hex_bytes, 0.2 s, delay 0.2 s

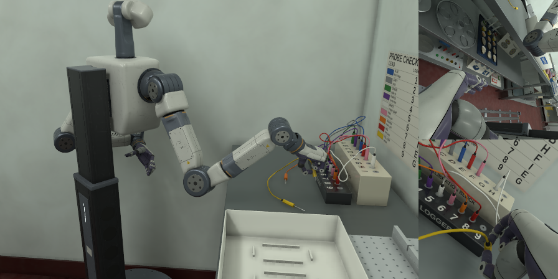R 361 491 1126, 19 97 14, 98 -20 6, 2, tips 18 34 106, 18 57 108, 6 45 63, -10 43 55, -22 42 50. L -299 576 1449, -24 4 -97, -87 -46 20, 96, tips 15 12 123, 21 -106 124, 4 -106 125, -13 -107 122, -28 -104 102. Base. Camera 591, 0 31 95, 100 -1 0

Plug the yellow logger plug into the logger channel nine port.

7E28637F279E920A9BFE680080C801800800800800800800800800800800800800800800800800800800000800800800800800800800800800800800800800800800800800800
